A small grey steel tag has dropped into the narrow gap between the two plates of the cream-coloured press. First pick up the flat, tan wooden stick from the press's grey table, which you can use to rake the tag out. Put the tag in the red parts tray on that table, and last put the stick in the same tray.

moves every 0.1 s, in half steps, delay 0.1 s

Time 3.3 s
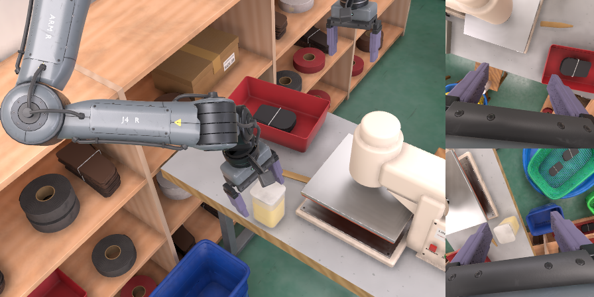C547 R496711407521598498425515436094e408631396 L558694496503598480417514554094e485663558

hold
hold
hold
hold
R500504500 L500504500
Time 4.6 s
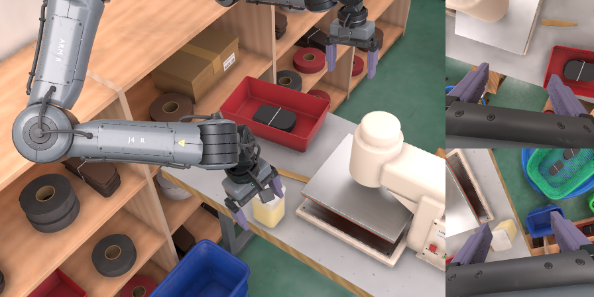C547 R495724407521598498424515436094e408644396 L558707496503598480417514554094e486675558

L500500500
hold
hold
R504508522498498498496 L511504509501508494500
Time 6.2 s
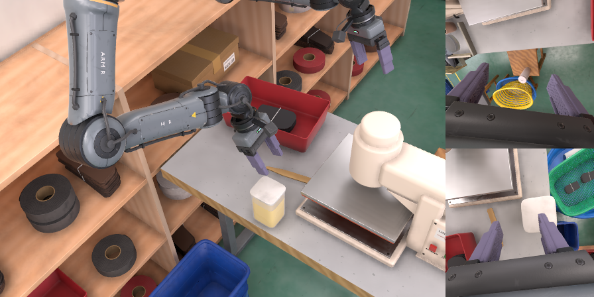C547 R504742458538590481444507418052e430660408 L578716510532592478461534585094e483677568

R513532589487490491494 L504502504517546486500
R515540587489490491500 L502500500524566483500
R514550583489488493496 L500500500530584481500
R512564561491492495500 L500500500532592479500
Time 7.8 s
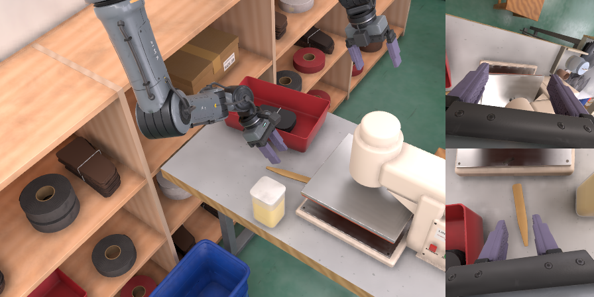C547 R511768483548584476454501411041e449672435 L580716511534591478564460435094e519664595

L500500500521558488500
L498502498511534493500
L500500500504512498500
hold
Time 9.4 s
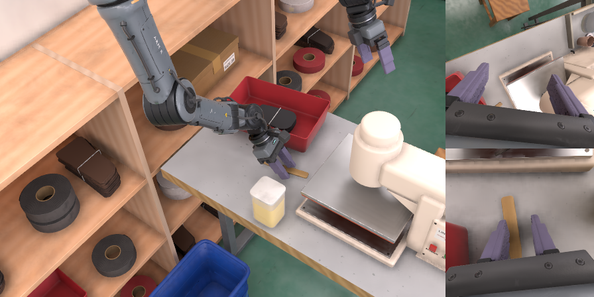C547 R517783480549584475454500411037e451674445 L580716511534591477531466411094e523660597

R497488506500500500503
R491472515
R488484523
R489508527
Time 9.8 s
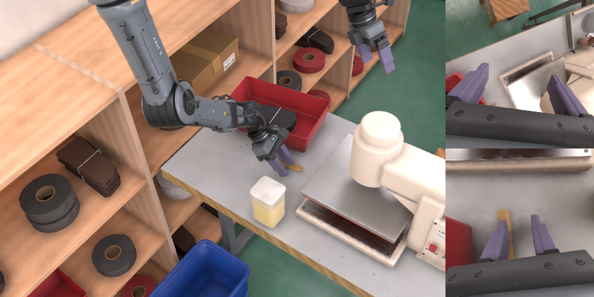C547 R516780482549584476454501411040e451674444 L579716511534591477532466411094e523661597

R490522521500498502500
R495524507
R500516498
R500510498498500500500
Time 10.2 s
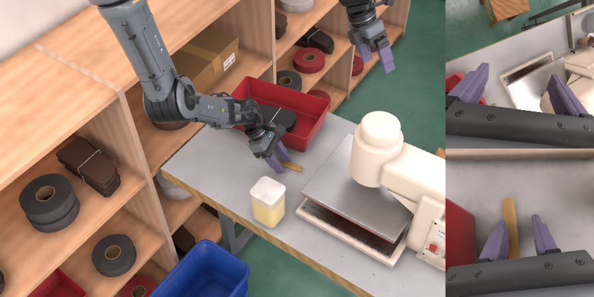C547 R515783486549584476455501411039e451675448 L579716511534591477532466411094e523660597

hold
hold
R500496498498500502503
R498482502500500502500
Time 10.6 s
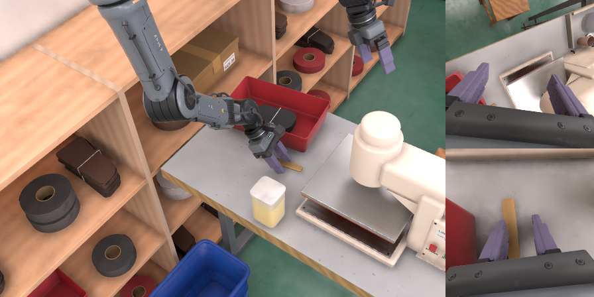C547 R515783486549584476455501411040e451675448 L580716511534591477531466411094e523660597

R495474513500494500500
R490476523500488502500
R487486529500486502500
R487494529500486502500
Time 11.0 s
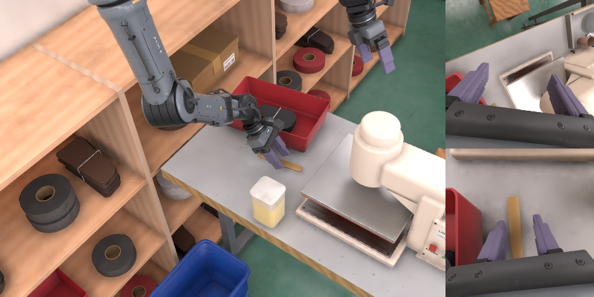C547 R513778490549585479460501408042e451674444 L579716511534591477532466411094e523660597

R492498519
hold
hold
hold
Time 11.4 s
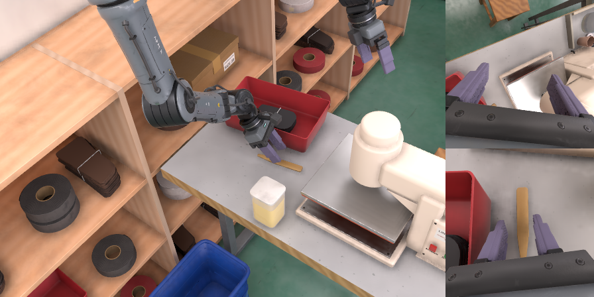C547 R512778493550585482464500407042e451674445 L580716511534591477532466411094e523660597

R498514500
R498526500500500500497
R498530500
R500526500
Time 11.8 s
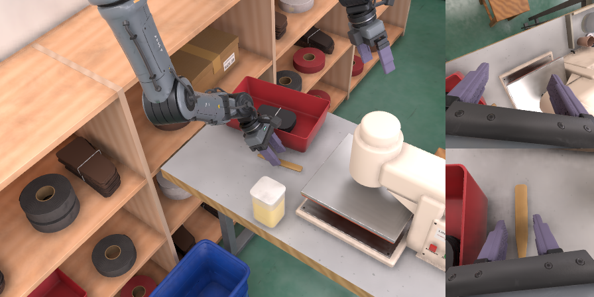C547 R511783493550585482464500407042e451675448 L579716511534591477532466411094e523660597

R500516500
hold
hold
hold
hold
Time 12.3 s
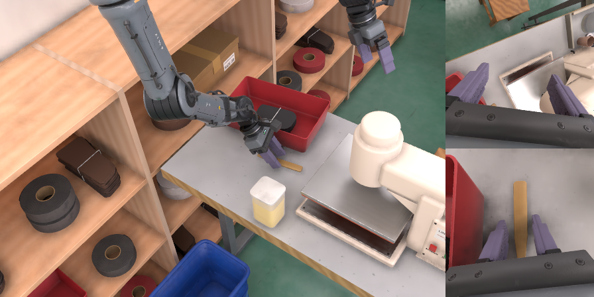C547 R511784493550585481464500407039e451675450 L580716511534591477532466411094e523660597

hold
hold
R500500500500500500460
hold
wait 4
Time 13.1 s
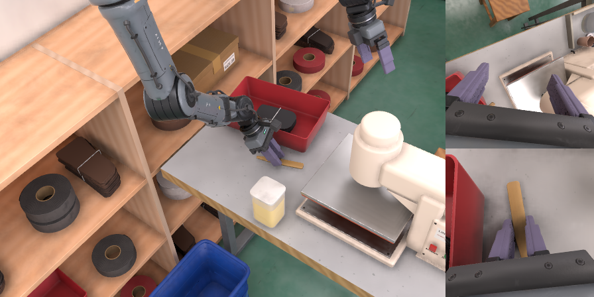C547 R511784493550585481464500407021e451675450 L579716511534591477532466411094e523660597

R500496500
R500476500
R502454496500502500500e492496463
R519450472500510500500
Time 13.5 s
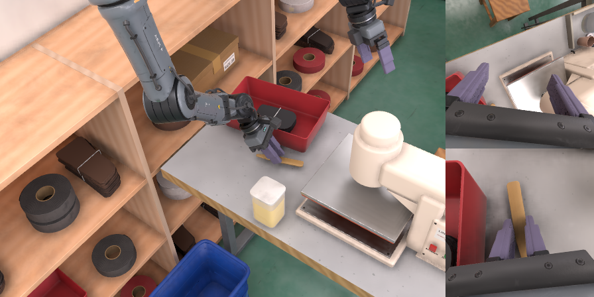C547 R512779492549585481464500407021e450674446 L580716511534591477532466411094e523660597

R539462446500518500500
R555480428500524500500
R557496424500526500500
R546502437500522500500
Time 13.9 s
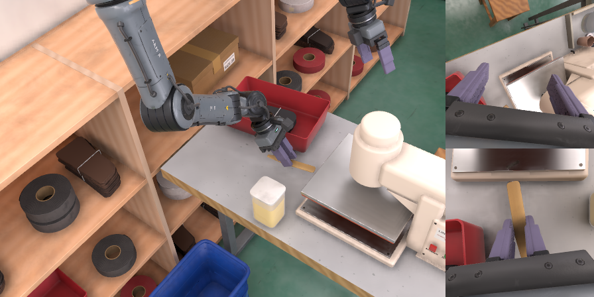C547 R520774480546585474451500413021e451673440 L580716511534591477531466411094e523660597

R534502454500516500500
R516500476500508500500
hold
hold
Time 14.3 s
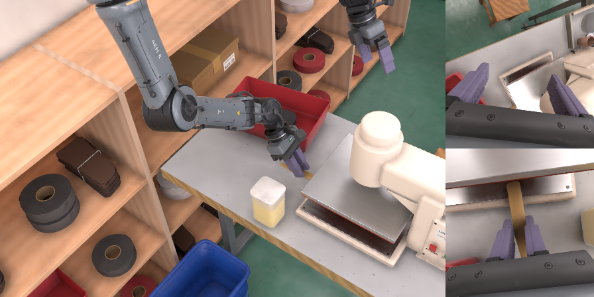C547 R526774472543585470443500418021e452673439 L580716511534591477532466411094e523660597

R500502500
hold
hold
R502506496
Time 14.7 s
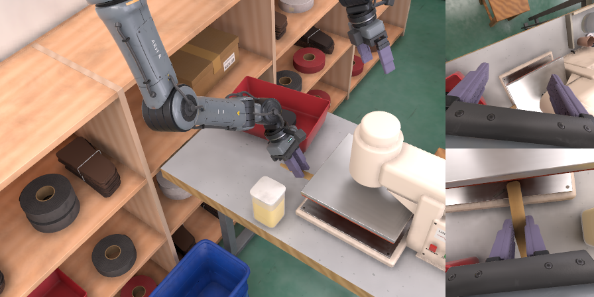C547 R526774472543585470443500418021e452673439 L580716511534591477532466411094e523660597

R505514491500500502500
R507516491502500504500
R508512495505500506500
R504508498507500509500
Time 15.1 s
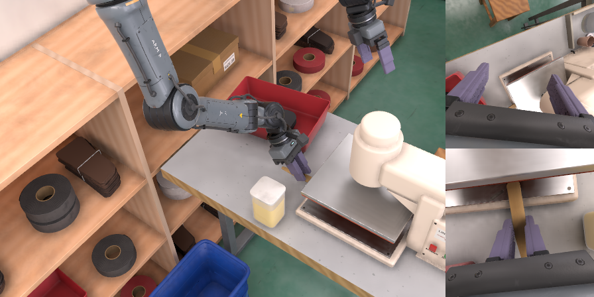C547 R527777470542586471443500418021e453673440 L580716511534591477532466411094e523660597

R502504500507500509500
R502502504505500506500
R507502509502500504500
R511500513
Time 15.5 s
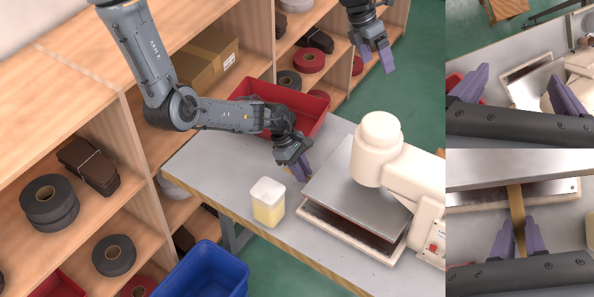C547 R528778470537589474443500418021e452673440 L579716511534591477532466411094e523660597

R513498513
R515500511
R515500513
R516500515
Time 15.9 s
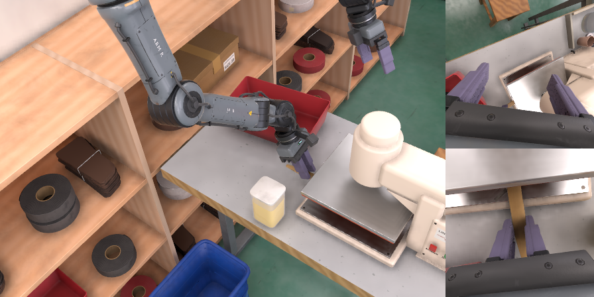C547 R531778473537590475443500418021e455673443 L579716511534591477532466411094e523660597

R516500515500500502500
R514500515
R513500513
R509500511
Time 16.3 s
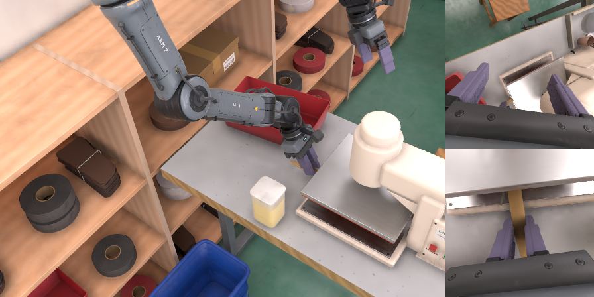C547 R535778477536590475443500418021e459673448 L580716511534591477532466411094e523660597

R507498507
R502496500
R495494494500500498500
R489488491498500496500
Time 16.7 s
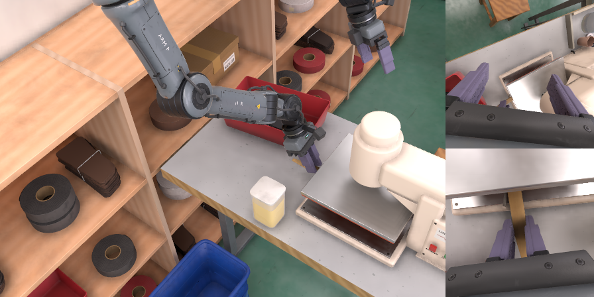C547 R535777477536590475443500418021e459673447 L580716511534591477531466411094e523660597

R485486491498500496500
R490490497498500496500
hold
hold
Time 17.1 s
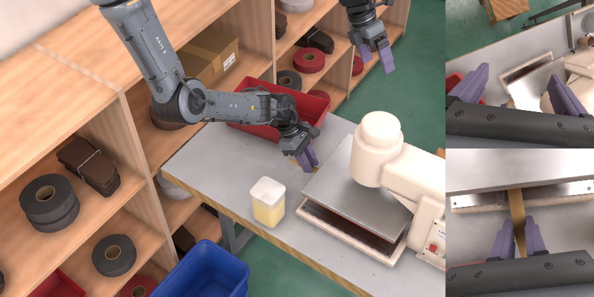C547 R533775476538588473443500418021e457673444 L579716511533591477532466411094e523660597

hold
R482488506 L485512491504510496494
R461476514 L468526485505522491486
R437464516500498500500 L454536480507528489500
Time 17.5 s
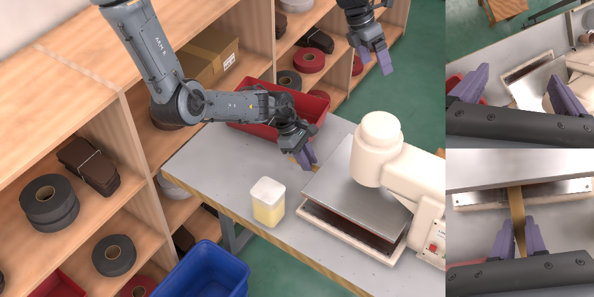C547 R529772478538588473443500418021e454673442 L576719510535591476523467408094e523660599

R429454515498496498500e465496451 L450540479509532487478
R430446499498488498500 L449540475509534487500
R432440483498482498500 L449542475509534487488
R438436466498478498500 L449540473507534487500
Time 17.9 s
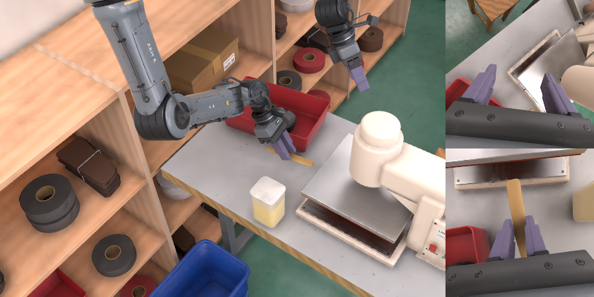C547 R516762479541588475448500414021e449671432 L566727506537589474500472404065e523659602

R442436462500476498500 L449540477507532487491
R444436463500476498500 L450540479509532487500
R448440463498476498500 L447542477509534487492
R461452470498480498500 L449542475507534487500
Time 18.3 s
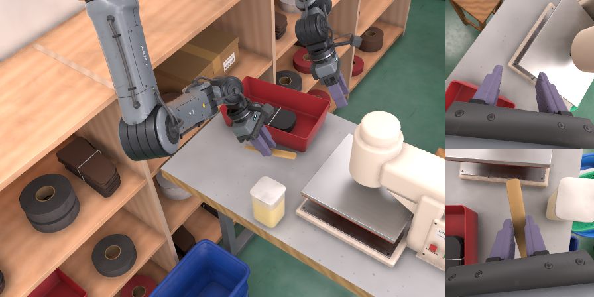C547 R501746470547587484467500406021e446659408 L553737500538587469469481407046e527657600

R472466479500486498500 L449540477507534487492
R485484489 L447540477509534487500
R496496496 L447542475509534487491
L451546473509532485500
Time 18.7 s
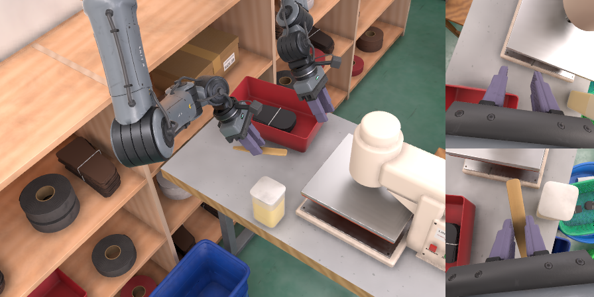C547 R497742468548587487472500404021e445655403 L543745495538585465447489416031e528657596

L457552472507532485494
L473566467503526488500
L492576465501518490500
L507564469499510492500
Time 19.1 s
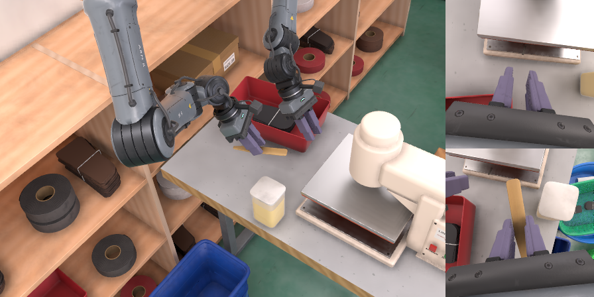C547 R497742468548587486472500404021e445655403 L536759488539583460430499429023e528660584

L514544481498502496500
L509522493498500498500
L504506498
hold
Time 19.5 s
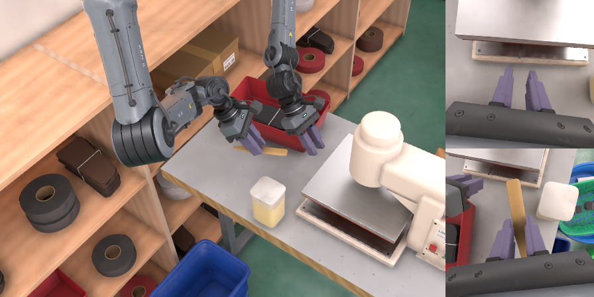C547 R497742468548587486472500404021e445655403 L538767484541581458428500431023e525663575

hold
L511510491500500500497
L522522480
L529530469
L535534466
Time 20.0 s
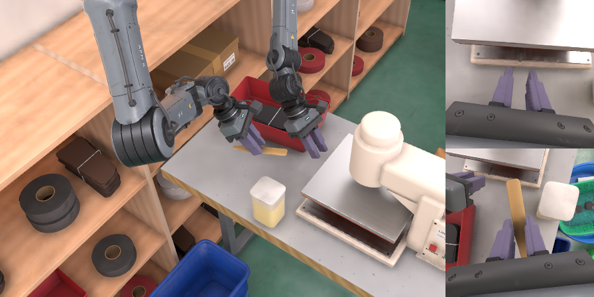C547 R497742468548587486472500404021e445655403 L541770481541581458428500431023e523665569

L531530471500502500500
L522524478
L515518486
L509512491
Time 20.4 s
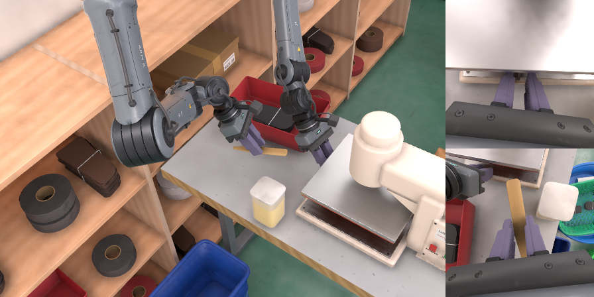C547 R497742468548586486472500404021e445655403 L547776476541581457427500431020e519665560

L504506496
L500500500
hold
hold
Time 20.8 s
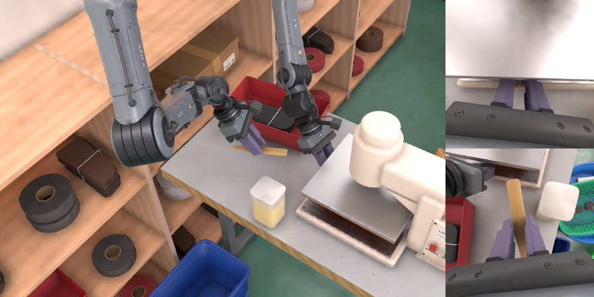C547 R497742468548587486472500404021e445655403 L548777475541581457427500431020e518665558

hold
hold
L502502500
L502502500500500500479
hold
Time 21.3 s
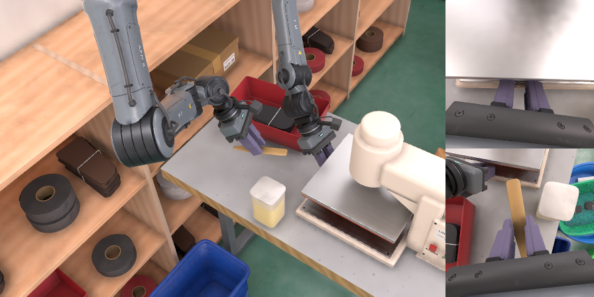C547 R497742468548587486472500404021e445655403 L548778475541581457427500431020e518665558

hold
hold
hold
hold
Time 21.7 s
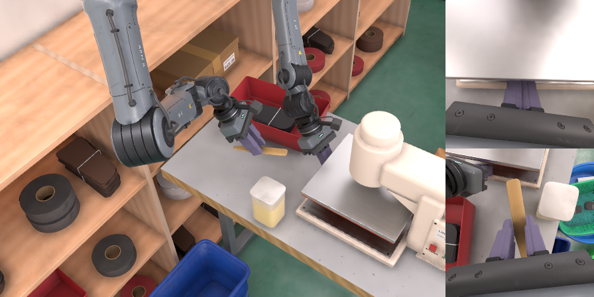C547 R497742468548587486472500404021e445655403 L548778475541581457427500431004e518666558

L500498500
L493488509
L484476518
L473462529502500504500
L465448536505498506500
